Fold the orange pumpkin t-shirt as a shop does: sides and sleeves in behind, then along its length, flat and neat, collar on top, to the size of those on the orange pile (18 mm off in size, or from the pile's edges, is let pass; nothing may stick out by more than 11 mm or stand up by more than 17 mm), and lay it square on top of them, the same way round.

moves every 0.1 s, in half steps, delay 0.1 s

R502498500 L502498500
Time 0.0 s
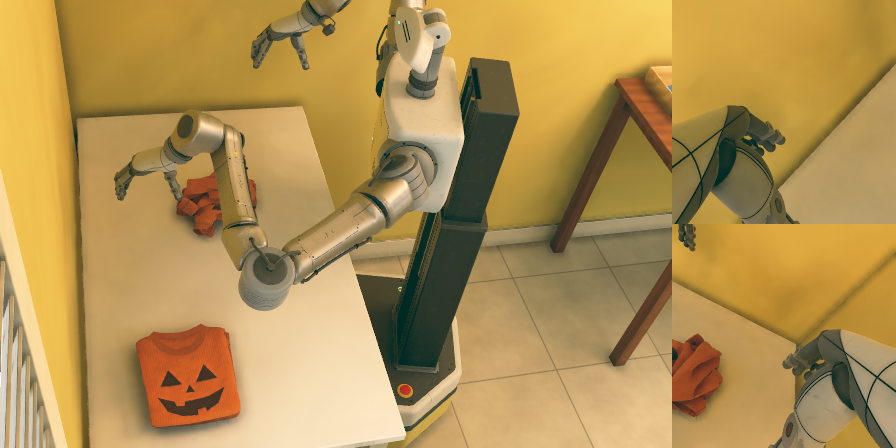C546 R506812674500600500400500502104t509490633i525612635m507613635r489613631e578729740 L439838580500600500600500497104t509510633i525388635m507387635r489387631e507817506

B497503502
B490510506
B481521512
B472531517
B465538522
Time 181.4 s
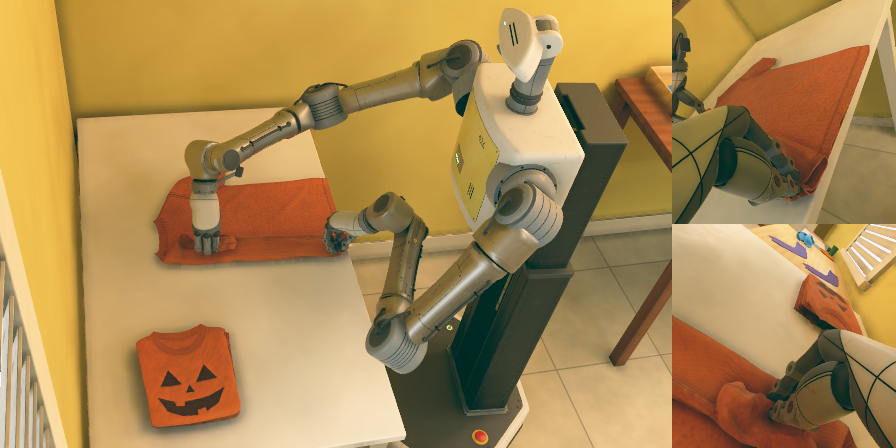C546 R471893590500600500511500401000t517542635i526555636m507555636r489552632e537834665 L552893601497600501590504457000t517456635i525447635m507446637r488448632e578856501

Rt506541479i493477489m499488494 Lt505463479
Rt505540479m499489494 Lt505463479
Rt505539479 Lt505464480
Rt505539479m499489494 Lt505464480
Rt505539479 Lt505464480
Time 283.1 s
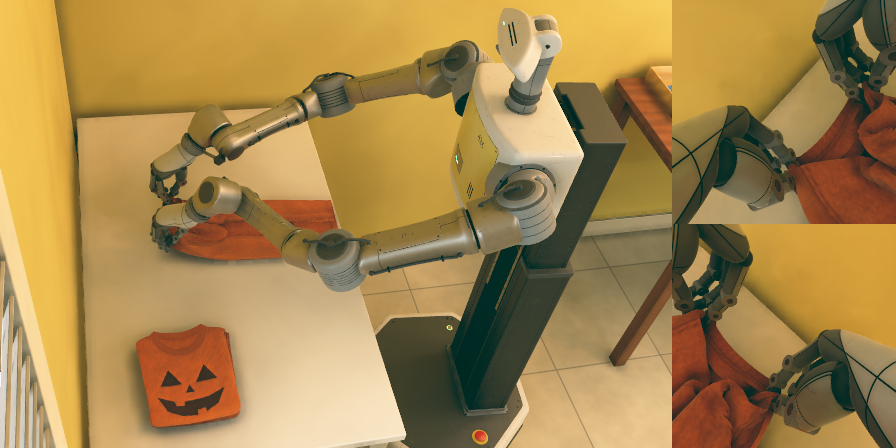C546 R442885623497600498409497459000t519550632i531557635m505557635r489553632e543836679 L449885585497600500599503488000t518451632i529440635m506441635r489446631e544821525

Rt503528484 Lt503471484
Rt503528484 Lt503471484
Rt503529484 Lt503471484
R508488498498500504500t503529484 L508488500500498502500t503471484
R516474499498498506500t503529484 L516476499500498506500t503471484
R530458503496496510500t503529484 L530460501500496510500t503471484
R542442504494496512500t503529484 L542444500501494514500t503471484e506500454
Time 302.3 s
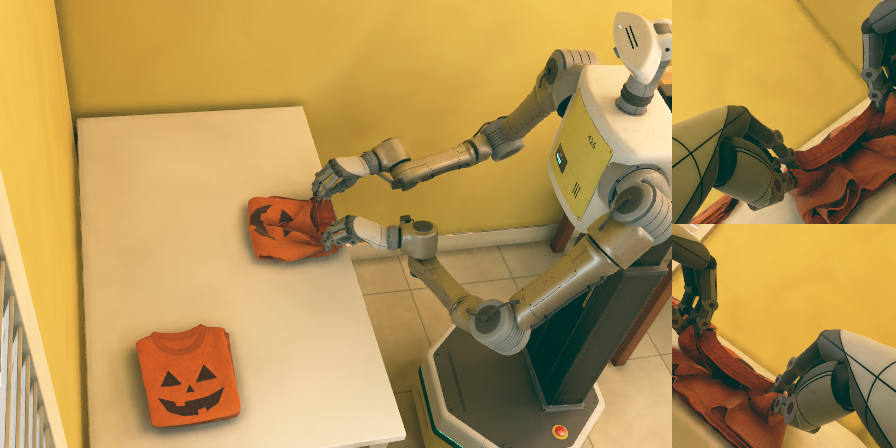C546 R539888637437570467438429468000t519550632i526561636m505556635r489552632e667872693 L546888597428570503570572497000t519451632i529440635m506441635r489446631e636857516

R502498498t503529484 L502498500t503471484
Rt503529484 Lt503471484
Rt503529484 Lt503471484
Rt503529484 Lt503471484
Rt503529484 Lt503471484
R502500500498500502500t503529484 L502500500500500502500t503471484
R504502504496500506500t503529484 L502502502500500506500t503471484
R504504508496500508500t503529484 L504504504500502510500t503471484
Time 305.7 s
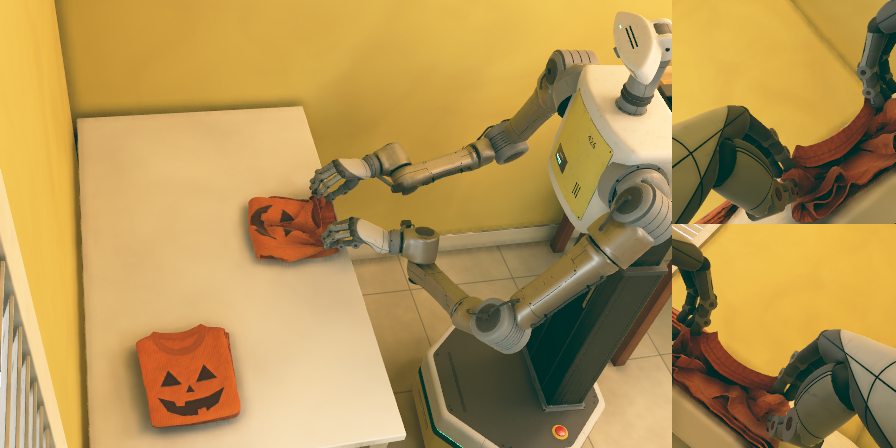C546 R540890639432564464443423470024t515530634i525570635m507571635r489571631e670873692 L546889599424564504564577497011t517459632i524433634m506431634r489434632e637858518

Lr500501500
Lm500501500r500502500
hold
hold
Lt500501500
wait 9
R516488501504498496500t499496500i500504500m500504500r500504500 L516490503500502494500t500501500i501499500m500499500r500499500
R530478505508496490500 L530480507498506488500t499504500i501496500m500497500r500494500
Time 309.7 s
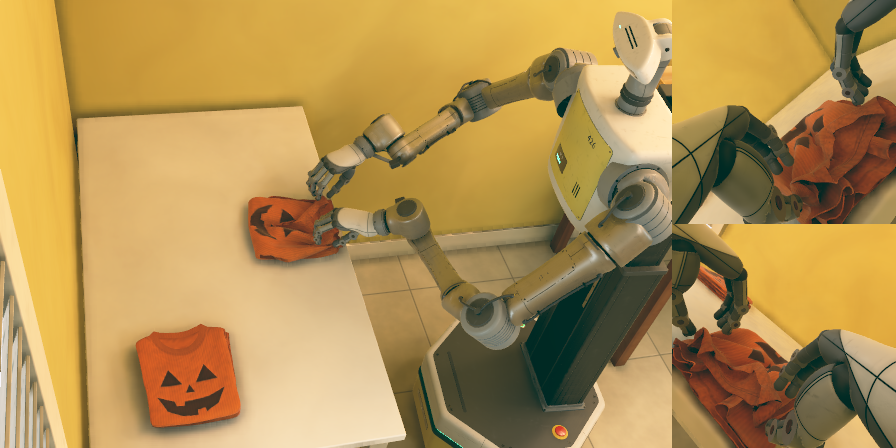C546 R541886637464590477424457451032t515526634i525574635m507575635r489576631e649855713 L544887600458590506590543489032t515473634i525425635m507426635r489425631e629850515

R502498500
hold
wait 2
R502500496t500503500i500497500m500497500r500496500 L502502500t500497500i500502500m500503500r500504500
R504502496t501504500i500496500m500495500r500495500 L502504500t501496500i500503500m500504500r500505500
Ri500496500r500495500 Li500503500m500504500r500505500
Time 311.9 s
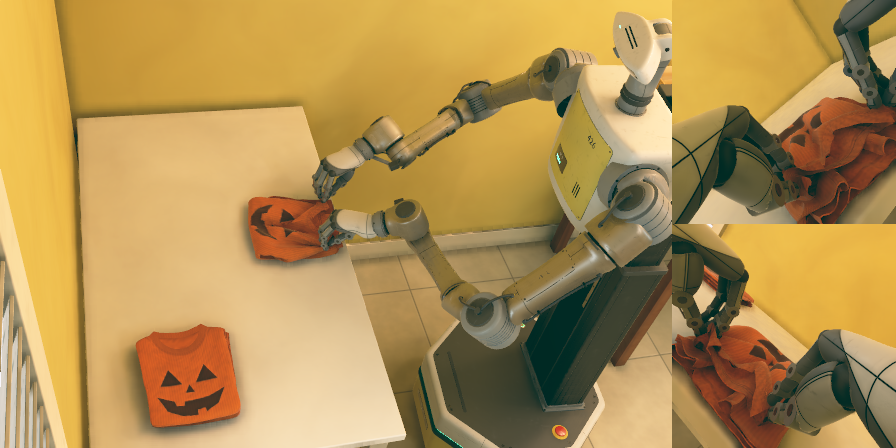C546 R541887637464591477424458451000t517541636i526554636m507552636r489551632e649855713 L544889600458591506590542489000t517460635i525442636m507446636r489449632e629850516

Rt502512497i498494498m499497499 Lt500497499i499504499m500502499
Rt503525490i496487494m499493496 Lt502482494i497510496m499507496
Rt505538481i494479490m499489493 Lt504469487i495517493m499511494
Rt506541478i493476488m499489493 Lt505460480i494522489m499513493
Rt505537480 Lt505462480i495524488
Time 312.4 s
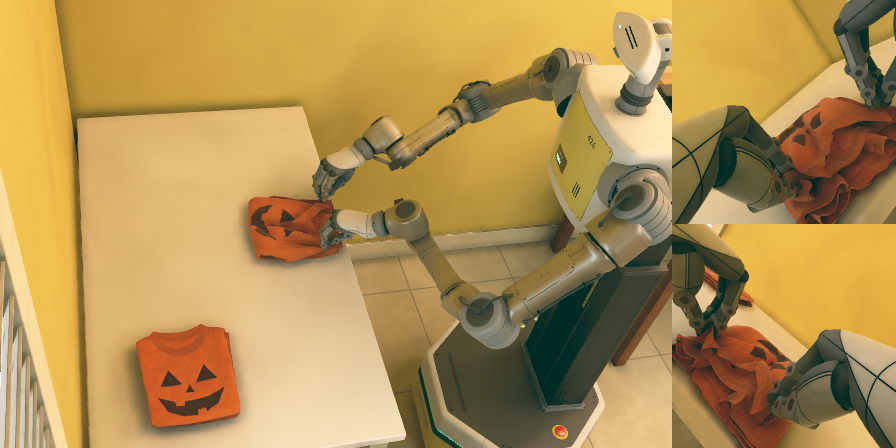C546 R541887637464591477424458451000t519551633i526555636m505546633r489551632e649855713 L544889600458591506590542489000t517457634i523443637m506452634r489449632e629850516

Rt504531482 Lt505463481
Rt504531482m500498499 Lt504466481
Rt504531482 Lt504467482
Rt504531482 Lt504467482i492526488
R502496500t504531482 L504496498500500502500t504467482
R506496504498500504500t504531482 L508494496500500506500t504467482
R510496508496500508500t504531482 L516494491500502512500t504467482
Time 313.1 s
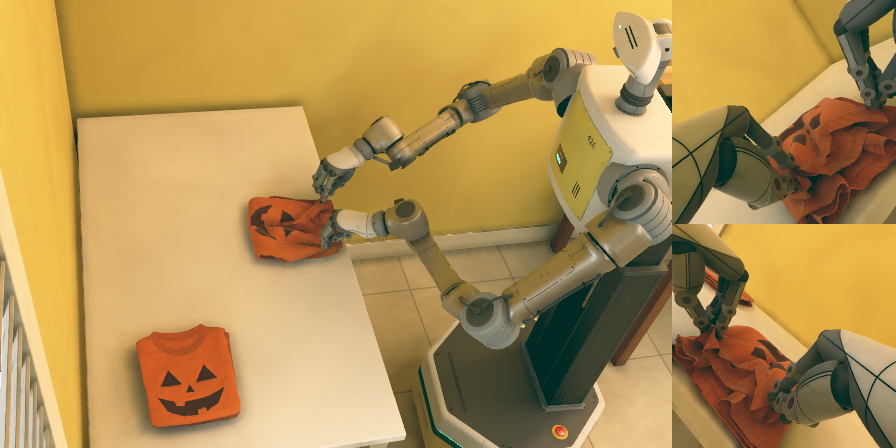C546 R541887637464591477424458451000t519552633i526556636m505542631r489551632e649855713 L544889600458590506590543489000t518453633i527441637m505456632r489449632e629850515

R514496511494500510500t504531482 L522494489503502518500t504467482
R515498513493502514500t504531482 L524496489503500520500t504467482
R515502513491502514500t504531482 L524502489503498522500t504468482
R514506511491502514500t504531482 L522504491503498522500t504468482
R514508509493502514500t504531482 L522508493503498520500t504468482
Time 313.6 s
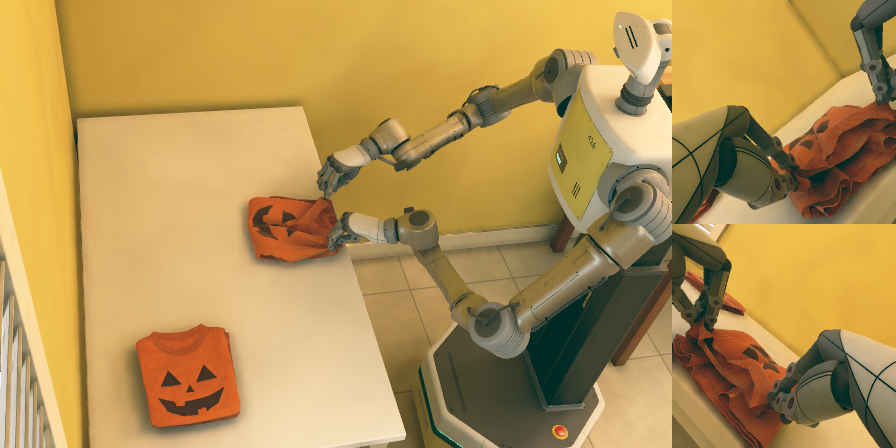C546 R544887640456585472428447455000t519552633i526556636m505542631r489551632e658859712 L549888598444583507582556490000t518453633i527441637m505456631r489449632e636855512

R514510507494502512500t504531482 L520510495501498518500t504468482
R510508506496502508500t504531482 L514508495501500514500t504468482
R506504504496502504500t504531482 L510504498502500508500t504468482e502500498
R504500502498500502500t504531482 Lt504468482e498496498
Rt504531482 Lt504468482
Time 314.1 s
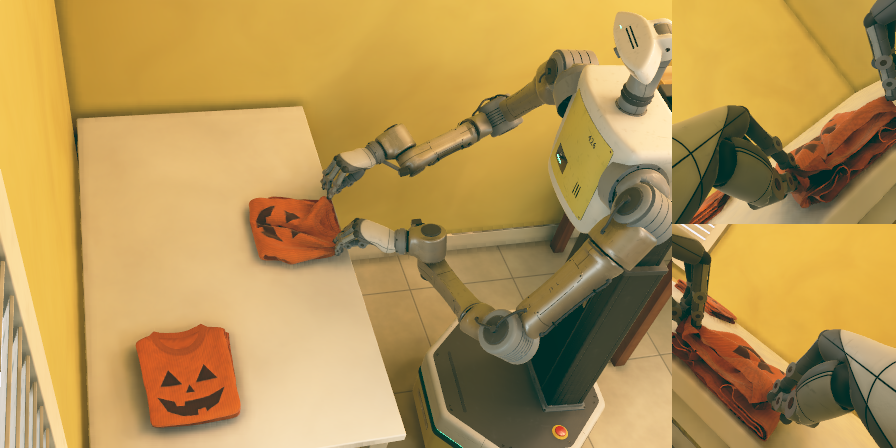C546 R546889643448579468432439459000t519552633i526556636m505542631r489551632e666863709 L552889597433574507574567492000t518453633i527441637m505457631r489449632e641858512

Rt504531482 Lt504468482
Rt504531482 L502498498t504468482
R502498498t504531482 Lt504468482
Rt504531482 Lt504468482
Rt504531482 Lt504468482
Rt504531482 Lt504468482
Rt504531482 Lt504468482
Rt504531482 Lt504468482
Rt504531482 Lt504468482
Rt504531482 Lt504468482
Rt504531482 Lt504468482
Rt504531482 Lt504468482
Rt504531482 Lt504468482
Rt504531482 Lt504468482
Rt504531482 Lt504468482
Rt504531482 Lt504468482
Rt504531482 Lt504468482
Rt504531482 Lt504468482
Rt504531482 Lt504468482
Rt504531482 Lt504468482
Rt504531482 Lt504468482
Rt504531482 Lt504468482
Rt504531482 Lt504468482
Rt504531482 Lt504468482
Rt504531482 Lt504468482
Rt504531482 Lt504468482
Rt504531482 Lt504468482
Rt504531482 Lt504468482
Rt504531482 Lt504468482
Rt504531482 Lt504468482
Rt504531482 Lt504468482
Rt504531482 Lt504468482
Rt504531482 Lt504468482
Rt504531482 Lt504468482
Rt504531482 Lt504468482
Rt504531482 Lt504468482
Rt504531482i493476489 Lt504468482
R504498500498498504500t502523488i495483493m500504501r500504500 Lt504468482
R506498502496492508500t499500497i498497497m501512503r500511500 Lt504468482
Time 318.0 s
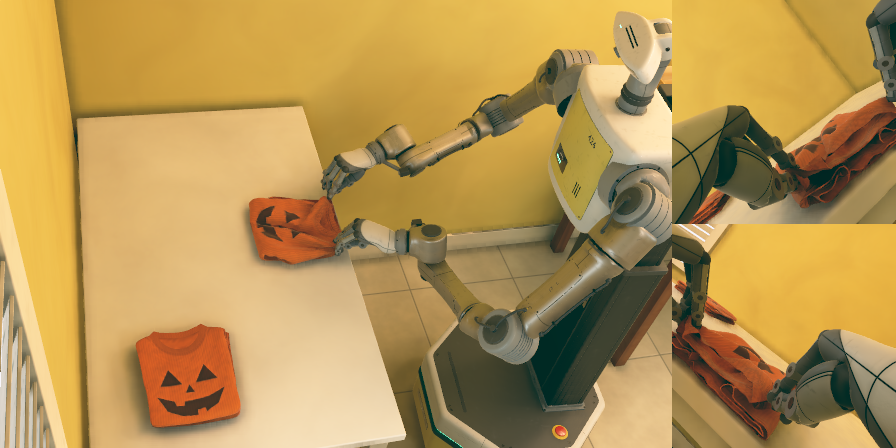C546 R546889643448579468433439459000t519552633i527557636m505542631r489551632e666863709 L552889597433574508574567492000t518453633i527441637m505457631r489449632e640858511

R508500506492488512500t497481501i499512500m501524504r500516500 Lt504468482
R508500510489484514500t496478502i498513499m501529506r500518501 Lt504468482
R510500510487482517500t496479503i498511500m501521504r500512500 Lt504468482
R508498508489482514500i499508500 Lt504468482
R506500506490486510500i499504500r500502499 Lt504468482
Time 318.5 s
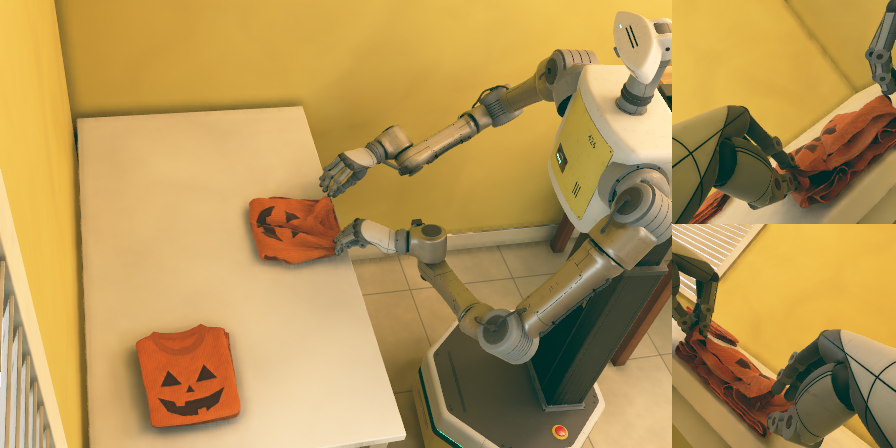C546 R548889644444569454446428457024t515531634i525569636m507572636r489572632e666859715 L552889597433574508574567492000t518453633i527441637m505457631r489449632e640858511

R506498504494490508500 Lt504468482
R504498502496494506500 Lt504468482
Lt504468482
Lt504468482
Lt504468482
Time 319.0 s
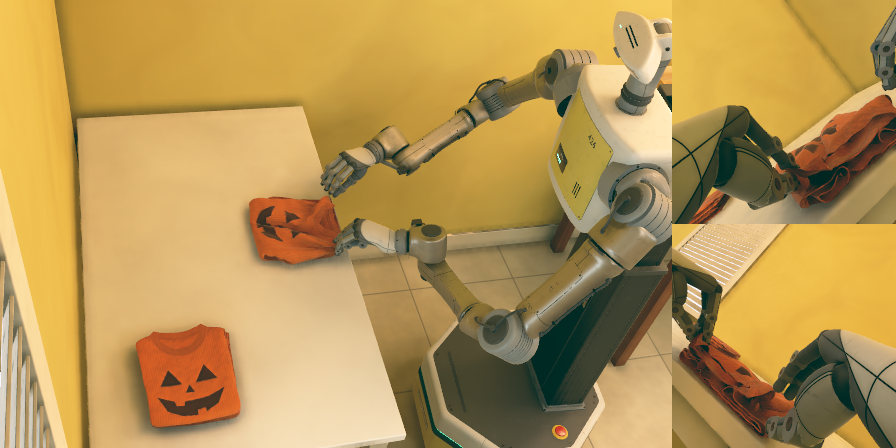C546 R548889645443564448453423457028t515529634i525572636m507572636r489573631e663856718 L552889597433574508574567492000t518453633i527441637m505457631r489449632e640858511

Lt504468482
Lt504468482
Lt504468482
Lt504468482
Lt504468482
Lt504468482
Lt504468482
R500494496502496498500 Lt504468482
R496490494504488496500 Lt504468482
R490488492508478494500 Lt504468482
R484486489510470492500 Lt504468482
R483490487510470490500 Lt504468482
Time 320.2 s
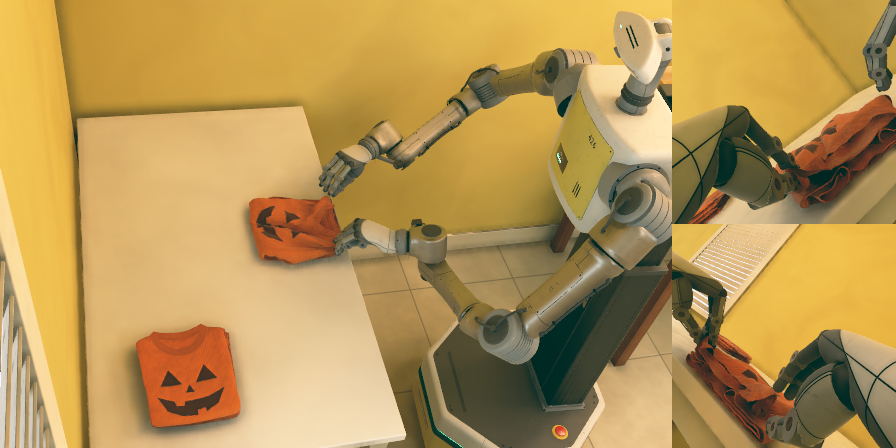C546 R547888643451568445456426449028t515529634i525572636m507572636r489573631e656849723 L552889597433574508574567492000t518453633i527441637m505457631r489449632e640858511

R483494485510476492500 Lt504468482
R487498482508482494500 Lt504468482
R489504480506486496500 Lt504468482
R491508482504492498500 Lt504468482
R493506484502494500500 Lt504468482
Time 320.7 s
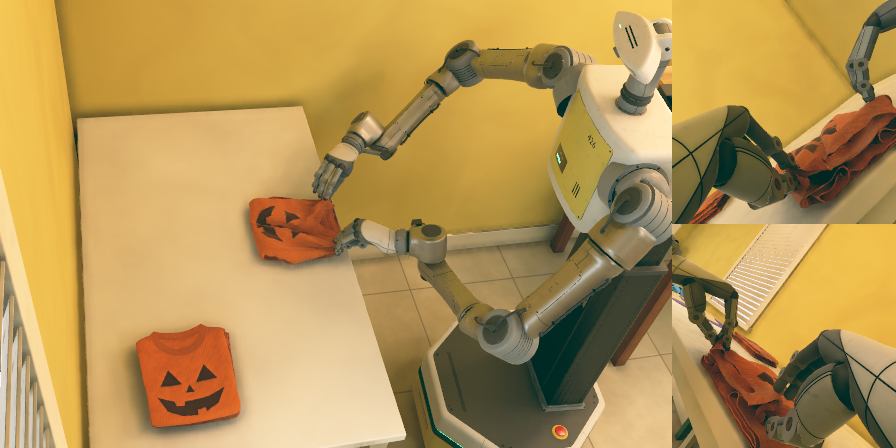C546 R543888639466574442462433437028t515529634i525572636m507572636r489573631e637834726 L552889597433574508574567492000t518453633i527441637m505457631r489449632e640858511

R498502490502496500500 Lt504468482
Lt504468482
R504498498 Lt504468482
Lt504468482
Lt504468482
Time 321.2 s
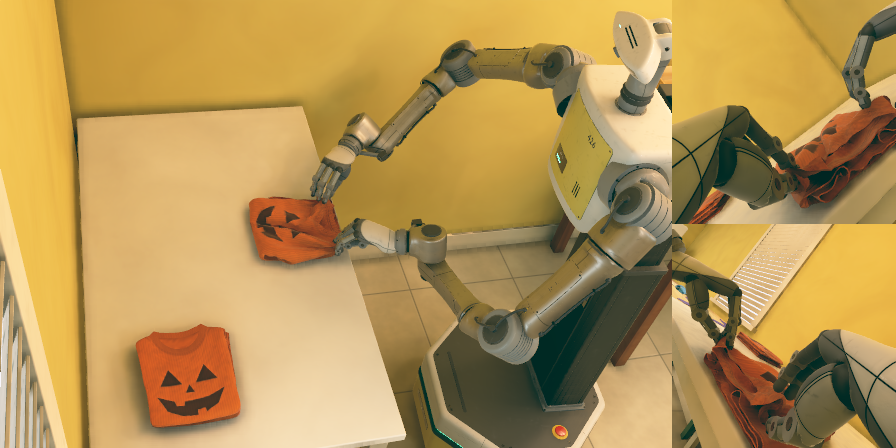C546 R542889638467574442463433435028t515529634i525572636m507572636r489573631e633833725 L552889597433574508574567492000t518453633i527441637m505457631r489449632e640858511

Lt504468482
Lt504468482
Lt504468482
Lt504468482
Lt504468482
Lt504468482
Lt504468482
Lt504468482
Lt504468482
Lt504468482
Lt504468482
Lt504468482
Lt504468482
Lt504468482
Lt504468482
Lt504468482
Lt504468482
Lt504468482
Lt504468482
Lt504468482
Lt504468482
Lt504468482
Lt504468482
Lt504468482
Lt504468482
Lt504468482
Lt504468482
Lt504468482
Lt504468482
Lt504468482
R502498498t501504500i500496500m500496500r500497500 Lt504468482
R502500496t501506500i500494500m500494500r500495500 Lt504468482
R500500494t501506500i500494500m500494500 Lt504468482
Rt501505500i500494500m500494500r500495500 Lt504468482
Rt501504500i500494500m500494500r500495500 Lt504468482
Rt501504500i500494500m500494500r500495500 Lt504468482
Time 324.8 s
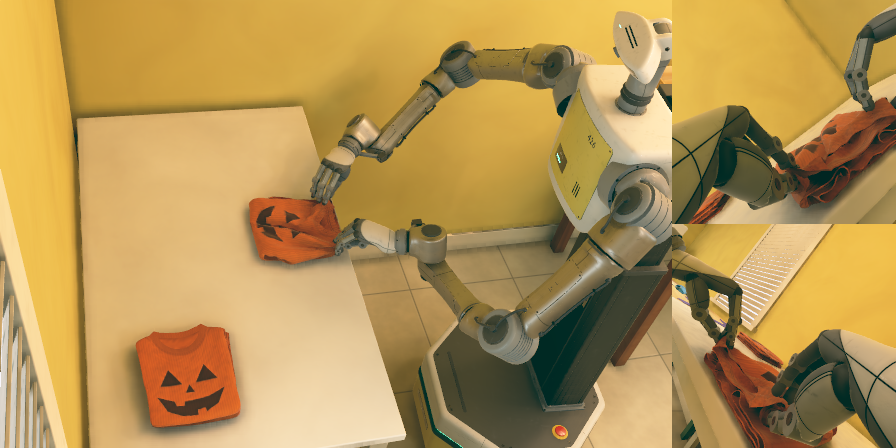C546 R542890637467574442463433435015t516535634i525566636m507566636r489568631e633834724 L552889597433574508574567492000t518453633i527441637m505457631r489449632e640858511

Rt501504500i500494499m500494499r500495500 Lt504468482
Rt501505500i500493499m500494499r500495500 Lt504468482
Rt501505500i500494500m500494500r500495500 Lt504468482
Rt501505500i500495500m500495500r500495500 Lt504468482
Rt501507499i500493498m499494499r500495500 Lt504468482
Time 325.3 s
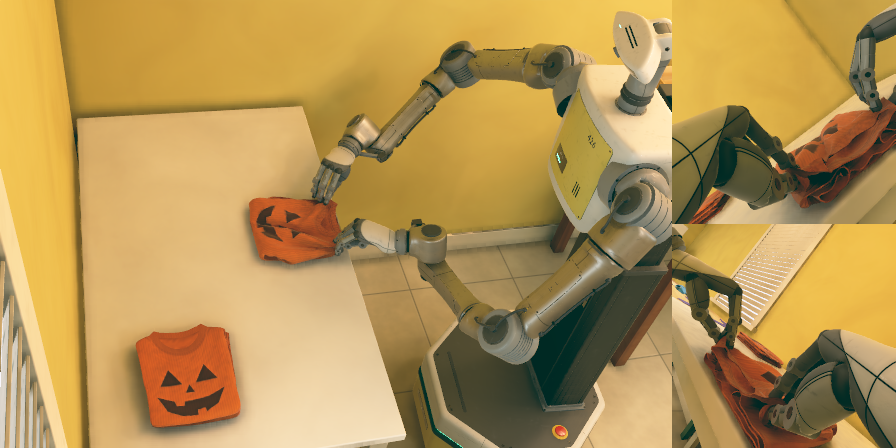C546 R542890637467574442463433435002t517540635i525558636m507557636r489560631e633834724 L552889597433574508574567492000t518453633i527441637m505457631r489449632e640858511

Rt501508498i499494498m499496498r500494500 Lt504468482
Rt503523491i497487495m499492496r500495500 Lt504468482
Rt505536483i494481491m499488493 Lt504468482
Rt506541479i493477489m499486493r500498500 Lt504468482
Rt505540479m499487493 Lt504468482
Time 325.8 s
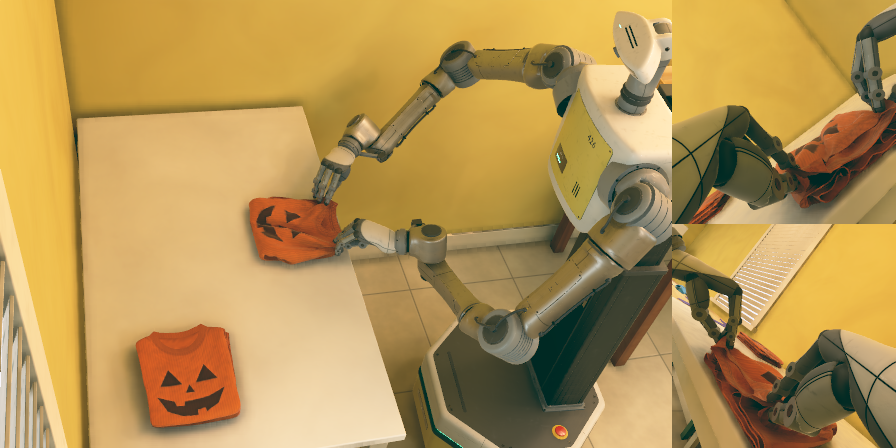C546 R542890637467574442463433435000t517541635i527554636m506555636r489552631e633834724 L552889597433574508574567492000t518453633i527441637m505457631r489449632e640858511

Rt505539479 Lt504468482
Rt505540479m500488493 Lt504468482
Rt505540480 Lt504468482
Rt505540480 Lt504468482
Rt505540480 Lt504468482
Rt505540479 Lt504468482
Rt505540479 Lt504468482
Rt505540479 Lt504468482
R504496500t505540479 Lt504468482
R506494502498504500500t505540479 L502496500500500502500t504468482
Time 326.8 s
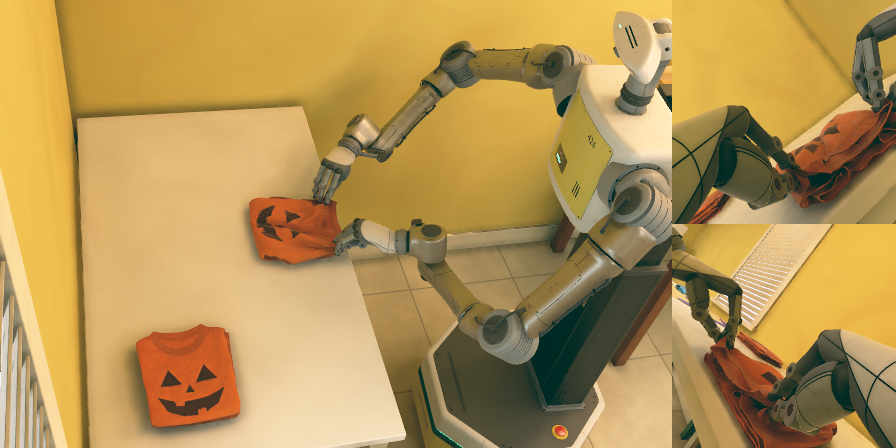C546 R542890637467574442463433435000t517542635i526555636m506554636r489551631e633834724 L552889597433574508574567492000t518453633i527441637m505457631r489449632e640858511

R508492506496506502500t505540479 L500492500t504468482
R510490508494508504500t505540479 L500492502500500504500t504468482
R510490510494510504500t505540479 L500492504t504468482
R512494512494512504500t505540479 L502494504500500504500t504468482
R512498512494512504500t505540479 L500494504500500504500t504468482
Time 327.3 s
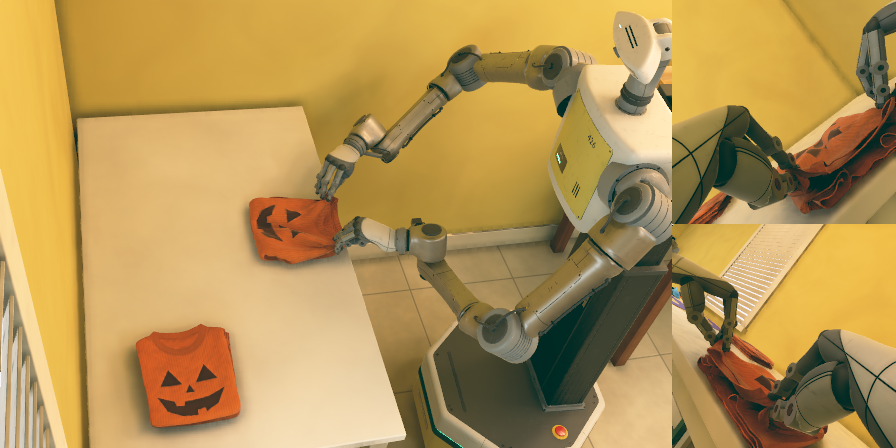C546 R544888639462571441461430440000t517542635i526555636m506554636r489551631e639837725 L552888598432573508572569492000t518453633i527441637m505457631r489449632e640858512

R514500509492514506500t505540479 L502498504500500504500t504468482
R512502510492516506500t505540479 L502500506500500504500t504468482
R512504510494516506500t505540479 L504502506500500504500t504468482
R510504510496514504500t505540479 L504502506500500504500t504468482
R508504506496510504500t505540479 L504502504t504468482
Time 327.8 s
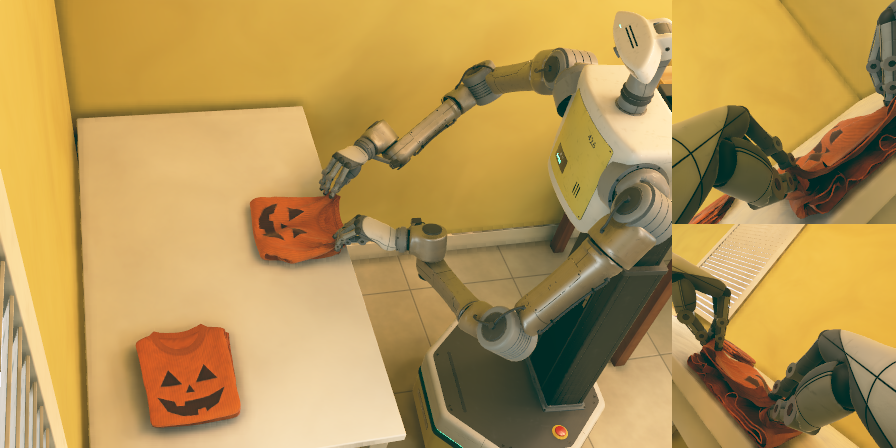C546 R546888643451566443457425450000t517542635i526555636m506554636r489551631e652847723 L552888599429570508570571492000t518453633i527441637m505457631r489449632e640859514

R506502502498508502500t505540479 L502502502500500502500t504468482
Rt505540479 Lt504468482
R504498500t505540479 Lt504468482
R502498500500500502500t505540479 Lt504468482
R502498500t505540479 Lt504468482
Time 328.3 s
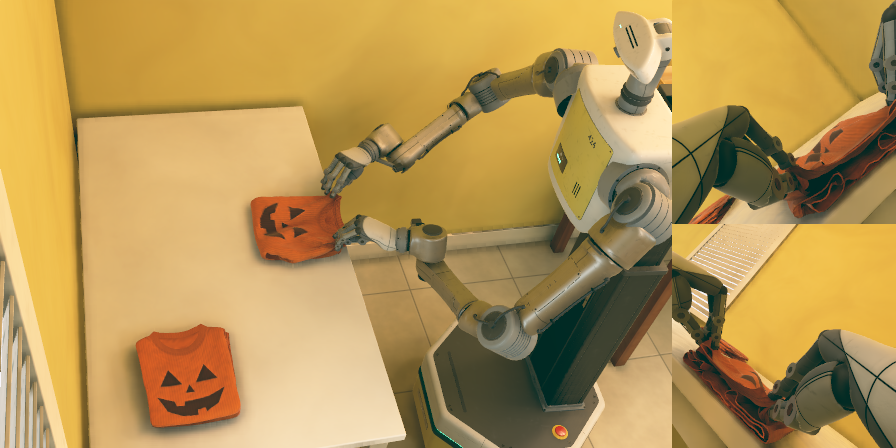C546 R547889644448565445455424453000t517542635i526555636m506554636r489551631e657851721 L552889600428569508569572492000t518452633i527441637m505457631r489449632e640859515

Rt505540479 Lt504468482
Rt505540479 Lt504468482
Rt505540479 Lt504468482
Rt505540479 Lt504468482
R502498498t505537481i493478490m499489494r500501500 Lt503470484i493525489m501502498r500498500
R502500496500502500500t502522490i497491495m500499497r500508501 L504502498502500502500t501486492i496511495m501493501r500493500
R502504496500504500500t499498498i499509500m501513500r500514501 L506504498t498508500i498496498m501478504r500483500
R502504496500504500500t498486500i500516500m501515501r500515500 L506504496502500502500t497520501i499488498m501474504r500481500
R502502496500504500500t497483500i499517499m501516500r500515500 L504502496t496522502i498486498r500486500
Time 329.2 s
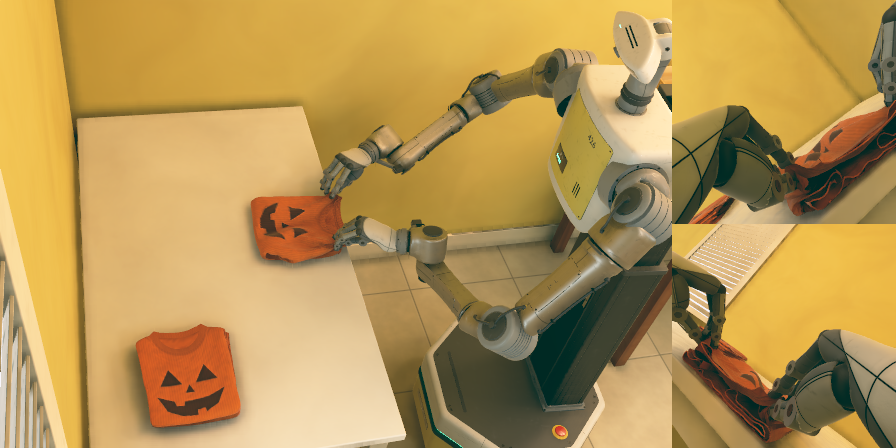C546 R547890643446564445455423454000t517544634i526558636m505556634r489558632e658852720 L552890600428569508568572492000t518452632i526439637m505450632r489442631e641859515

R502500496i499512499m501511500r500509499 L502502498500500502500m501489501r500492500
Rt499496500i499504500m501506500r500506499 Lt499504500i500496500
Li500501500
Rm500499500r500501500
Ri500499500m500499500 Lt500499501
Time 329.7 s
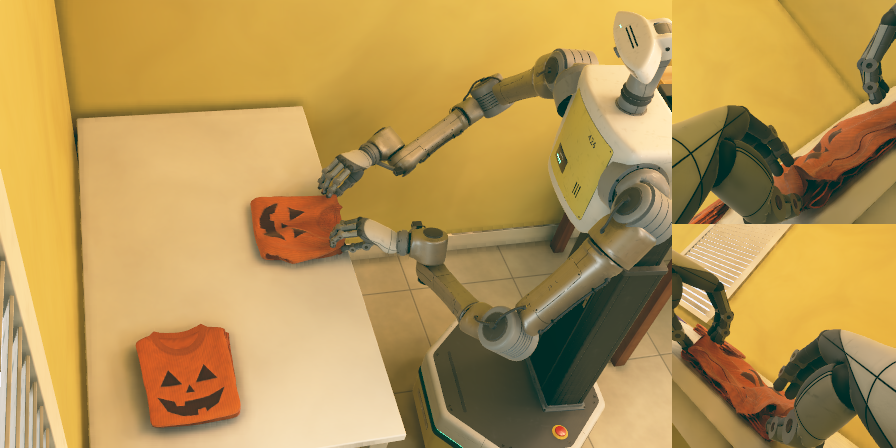C546 R546890643446564446454423455029t515529634i525574636m507574635r489573631e659854719 L552890600427568508568573493029t515472634i525427635m507427635r489427631e641859515

hold
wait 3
R508496506500502498500 L512496496500500498500
R515492515502504496500 L522494493
R523488521506508496500 L532490493500500496500
R527484521508510494500 L536486493500500492500e509502482
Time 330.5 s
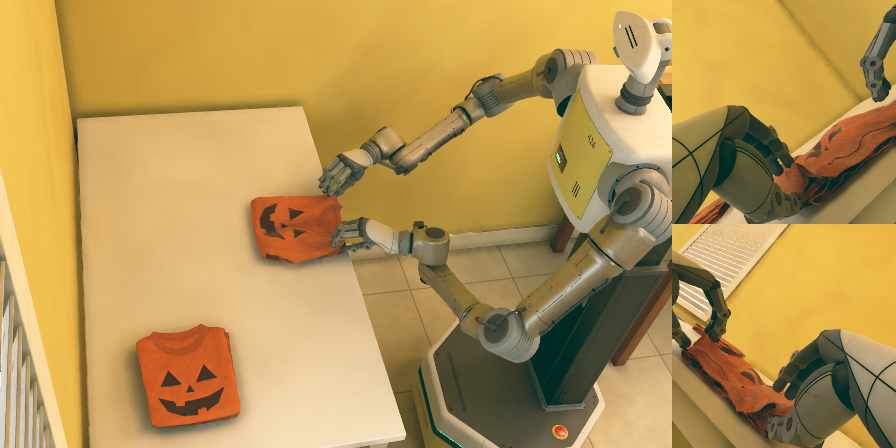C546 R548890645446565447452424455028t515529634i525573636m507573635r489573631e661854720 L554890599428569508568573492028t515471635i525427635m507427635r489427631e642860513

R529482513510512490500 L534482495500500488500e505498484
R524480505511514486500 L528482495497500486500
R522480499511516486500 L522480497497498486500
R518480497511518486500 L516480497499498484500
R514482495510514488500 L512482502499498486500
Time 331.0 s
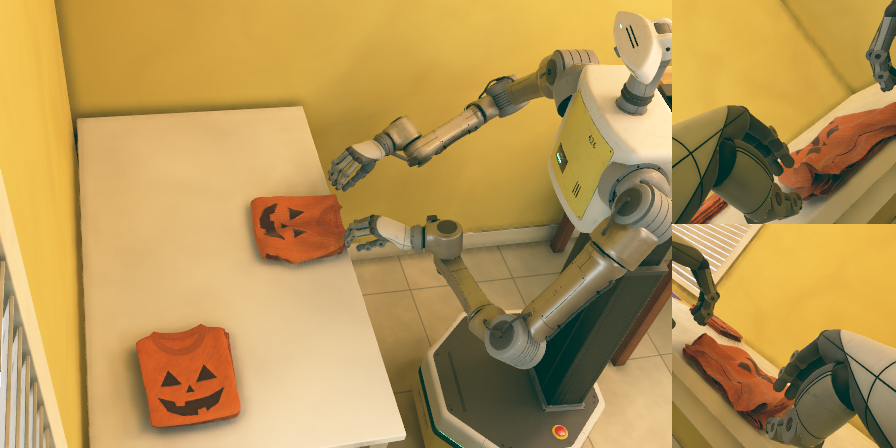C546 R554886648448575460440434455028t515529634i525573636m507573635r489573631e671855721 L562886598436576507576565492028t515471635i525427635m507427635r489427631e645860510

R510484494508510490500 L510486500500498490500
L506492500
R504496498
hold
hold
R500496498502500500500t500498500i500501500m500502500r500502500 L498498500500500498500t500502500i500499501m500499500r500499500
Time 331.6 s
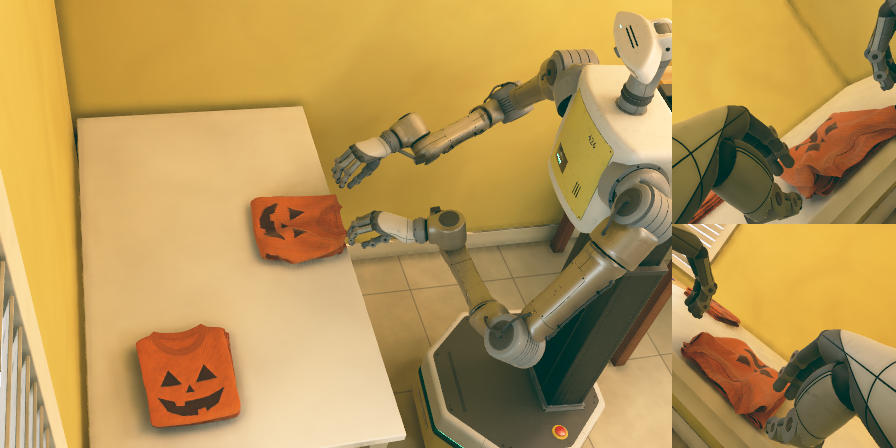C546 R556884648451581468432441457028t515529634i525573636m507573635r489573631e674857718 L564884598441581506581559493028t515471635i525427635m507427635r489427631e644860510

R496496496502502498500t499495500i500505500m500505500r500505500 L494498500t499505500i500495501m500495500r500495500
R494498492504502496500t499492500i500508500m500509500r500508500 L490496500498500496500t499508499i500492500m500492500r500492500
R492498492504502494500t498490500i500511500m500510500r500510500 L488496500498500494500t498510499i500490500m500490500r500490500
R492496492504500494500t498489500i500511500m500511500r500511500 L488496500500500494500t498511500i500489500m500489500r500489500
R492498492504500496500t498489500i500511500m500511500r500511500 L490498500500500494500t498511500i500489500m500489500r500489500
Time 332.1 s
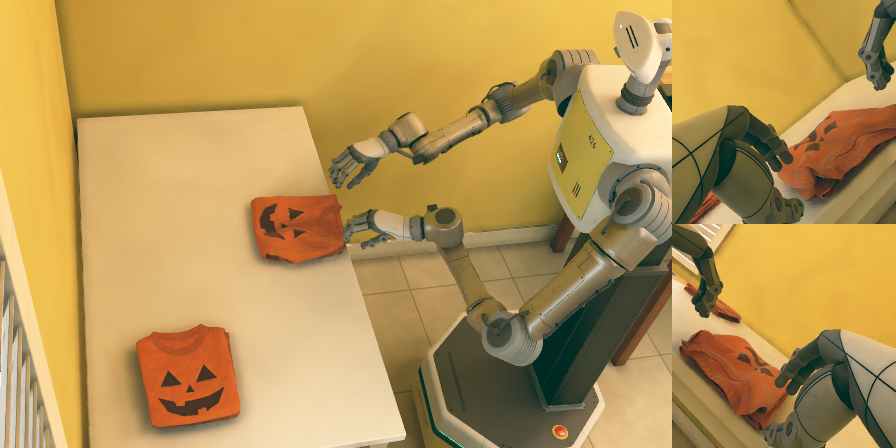C546 R554884647453583470430444456044t514521634i525581636m507581635r489582631e671857718 L562884599444583505582556492043t514479634i525420635m507420635r489419631e642859511

R492498492504502496500t498489500i500511500m500511500r500511500 L490500500500500494500t498511500i500489500m500489500r500489500
R492498492504502494500t498489500i500511500m500511500r500511500 L490498500500500494500t498511500i500489500m500489500r500489500
R492498490504502494500t498489500i500511500m500511500r500511500 L490498500500500492500t498511500i500489500m500489500r500489500
R492498492504502494500t498490499i500509499m500510500r500509500 L490498500500500492500t498510500i500490500m500490500r500490500e482488503
R492498492504502494500t499494499m500506500r500506500 L490498500498500494500
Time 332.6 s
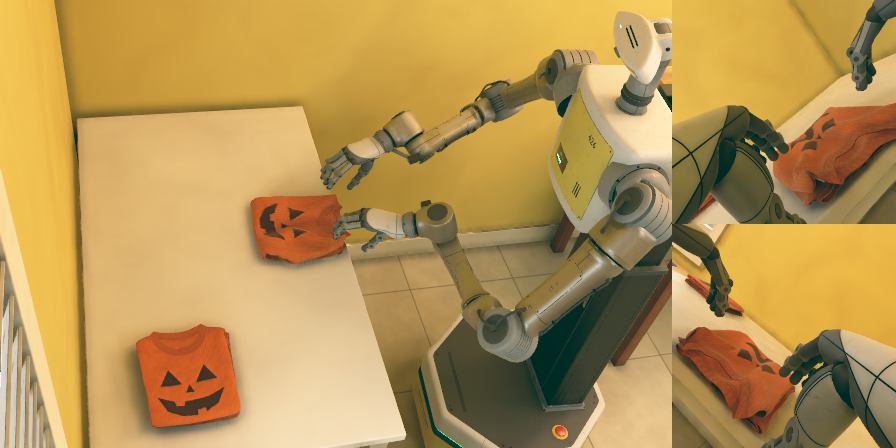C546 R552884646457586473426449455079t511504634i525599636m507599635r489599631e666857717 L559884599449586505586551492078t511496634i525402636m507402636r489401632e640858513

R492498492506500496500i500503500 L492500500498500494500
R492498490506500496500t500499500 L492500500500500494500
R494500492504502494500 L492500502500500494500
R492502492504502494500 L494502502500500494500
R492506492504500494500 L494506502500500494500
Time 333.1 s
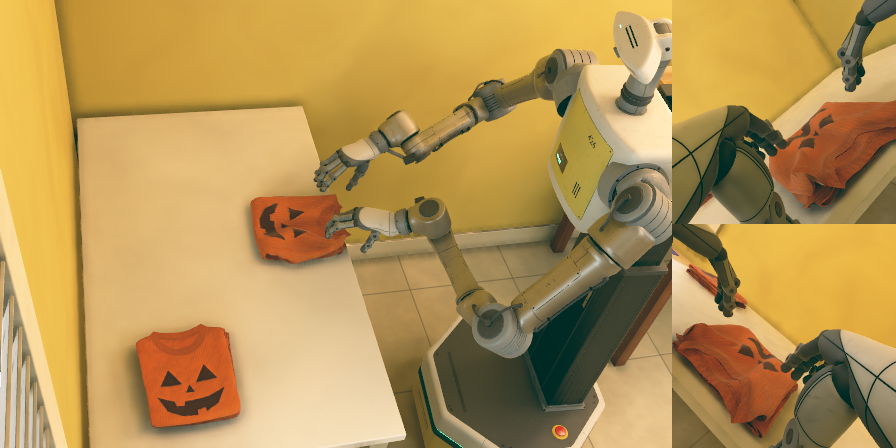C546 R549885644461589477423455455091t510497634i525605636m507604635r489605631e660856717 L556885600455589504589545491091t510503634i525395636m507396635r489395632e637856514

R494510492504500494500 L494510500500500492500
R494510490504500496500 L496512500500500492500
R494512492504500496500 L496512500500500494500
R494512494502500496500 L496512500500500496500
R496510494502500496500 L498510500500500496500
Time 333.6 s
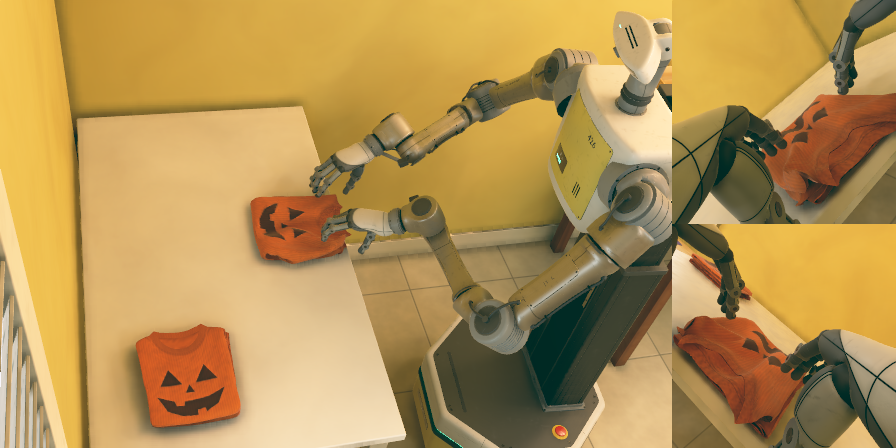C546 R547888643466592480421460453091t510497634i525605636m507604635r489605631e655856715 L554888600461592504591539491091t510503634i525395636m507396635r489395632e635855516

R498508494 L500508500
hold
L502500500
hold
hold
